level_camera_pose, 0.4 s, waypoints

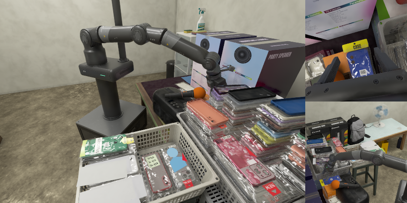R 378 434 764, 42 90 11, 29 -1 -96, 89. Camera 715, -1 53 85, 100 3 0
R594609441542590511529499404089

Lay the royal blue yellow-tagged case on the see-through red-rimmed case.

R595618442549586514530499405089
